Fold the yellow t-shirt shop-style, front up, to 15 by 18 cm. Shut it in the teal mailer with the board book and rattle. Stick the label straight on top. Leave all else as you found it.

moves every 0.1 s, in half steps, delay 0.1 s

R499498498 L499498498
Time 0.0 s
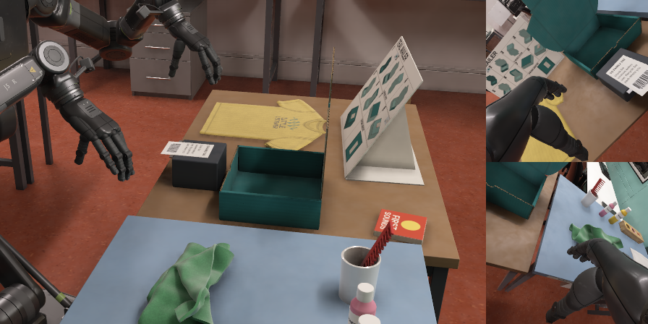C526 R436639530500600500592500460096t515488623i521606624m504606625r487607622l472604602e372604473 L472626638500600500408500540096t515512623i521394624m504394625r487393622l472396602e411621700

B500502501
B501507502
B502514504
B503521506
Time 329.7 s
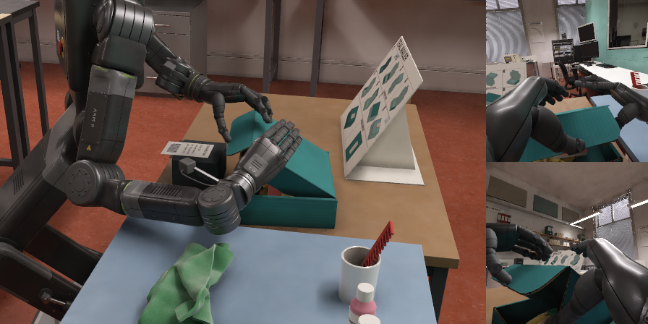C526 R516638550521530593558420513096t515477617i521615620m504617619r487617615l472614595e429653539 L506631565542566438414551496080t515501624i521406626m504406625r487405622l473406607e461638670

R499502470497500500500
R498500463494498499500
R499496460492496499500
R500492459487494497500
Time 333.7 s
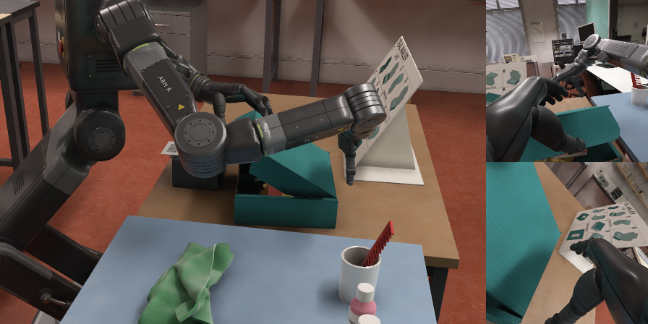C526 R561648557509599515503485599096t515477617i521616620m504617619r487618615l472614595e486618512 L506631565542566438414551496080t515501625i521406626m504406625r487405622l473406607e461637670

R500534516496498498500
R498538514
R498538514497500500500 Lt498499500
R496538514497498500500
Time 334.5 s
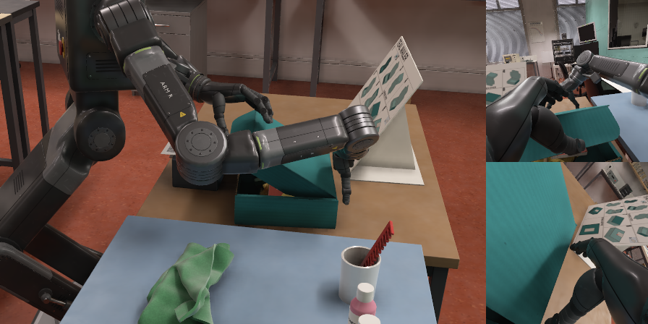C526 R560662561510599511501489599096t515477617i521616619m504617619r487618615l472614595e485624516 L506631565542566438414551496079t515501624i521406626m504406625r487405622l473406607e461637670

R498502501
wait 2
Lt498499501
hold
Ri500502498
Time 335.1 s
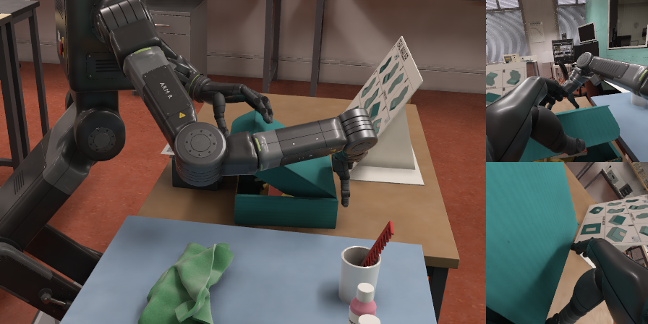C526 R560663561510599511501489599096t515477617i521616619m504617619r487618615l472614595e484624516 L506631565542566438414551496080t515501624i521406626m504406625r487405622l473406607e461637670

Ri500502498
R498496501i500502498
Ri501503497
R498498501i501504497
hold
Ri500504497
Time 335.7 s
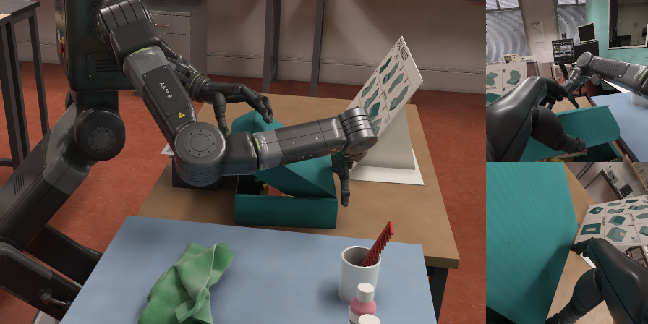C526 R560663561510599510501489599096t515477617i521615620m504617619r487618615l472614595e484624516 L506631565542566438414551496080t515501625i521406626m504406625r487405622l473406607e461637670

Ri500504497 Lt499499499
R497500503498502501500i500504497 L501500502
R494504502498504501500i500504497
R491506502500506500500i500504497 L501502502
R491504502500506500500i501505496 L503504500502500499500
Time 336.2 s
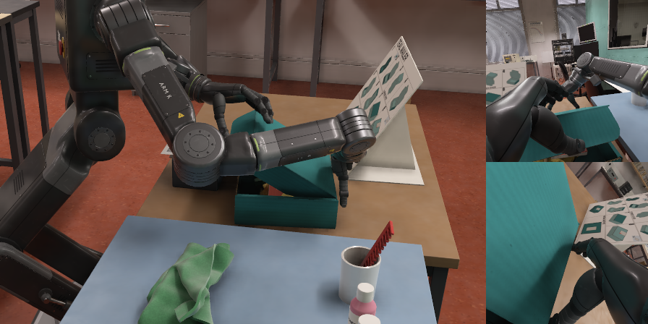C526 R559664561510599510504490599096t515477617i520615620m504617619r487618615l472614595e484625516 L507631565542566438414551496080t515501624i521406626m504406625r487405622l473406607e461637670

R493504501500506500500i502505495e488496489 L503504500
Ri503505494 L504504499502500499500
R497502503499502498500t501500500i503504494 L506506501504500499500
Ri502502496 L506508501
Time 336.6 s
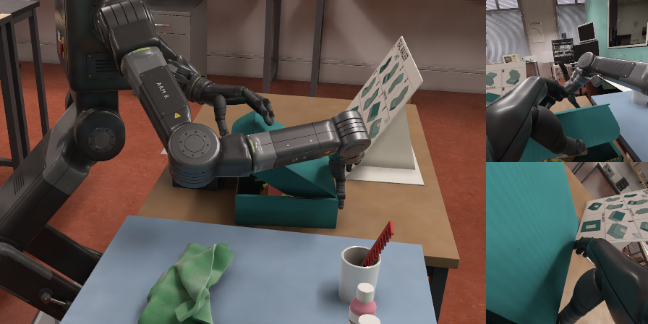C526 R559664561511599510507489599096t514477617i520618616m504617619r487618615l472614595e481624514 L507632565542567439414551497080t515501624i521406626m504406625r487405622l473406607e461637670

Ri501504497 L506508501503500497500
Rt501506503i500499501m500498500 L507510499t498498501
Rt501514505i500495504m500496501 L508510501503500497500
Rt501522507i500490506m500494502 L506510501
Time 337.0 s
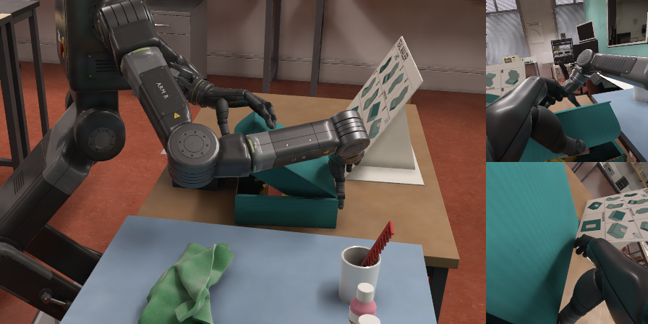C526 R559665561511599509508490599096t514479618i521620614m504616619r487618615l472614595e481624514 L509634565543568440415552498081t515502624i521406626m504406625r487405622l473406607e462637669

Ri500491505m500495501 L506508501503502497500t499496501
Rt501510503 L506508501
Rt501501500i501498501m500500499 L507508499504502499500t499495501
Rt501495499i501500500m500502500 L506510498t498495500
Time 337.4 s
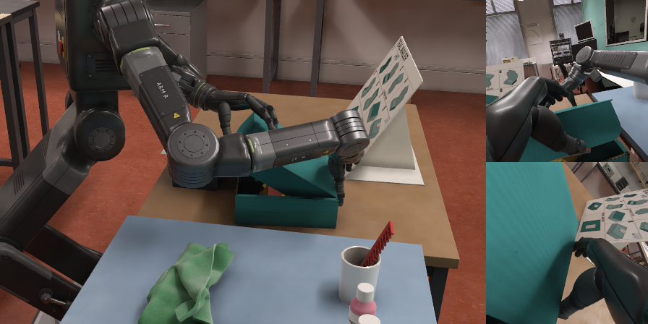C526 R558664561511599510508489599096t513498624i520612619m504610621r487618615l472614595e481624514 L510636565543569441415553500081t515502625i521406626m504406625r487405622l473406607e462637670

Rt502491498i501501500m500504500 L506510498503500497500
Rt502488497i501502500m500504500 L504510499503500497500t498495500
Rt502488497i501502500m500503499 L504508499504502499500
Rt503490497i501502500 L504510499504502499500e492506493
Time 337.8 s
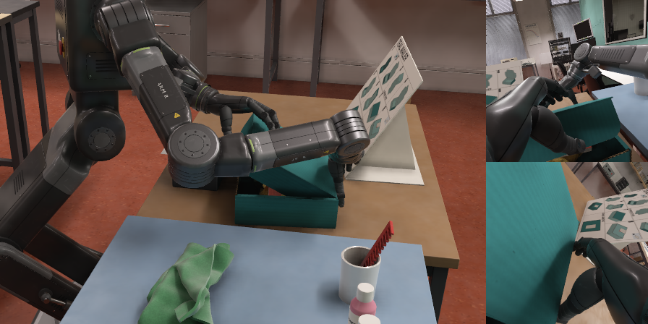C526 R559664561511599510507490599096t512490622i520614618m504614621r487618615l472614595e481624514 L511638564543570443415553502080t515501624i521406626m504406625r487405622l473406607e462637669

Rt503492497m500501499 L504510499505500496500e485514491
Rt503494498 L503510500505500496500e487512490
Rt503495498i501501499 L503510500
Rm500501500 L503510500504500499500
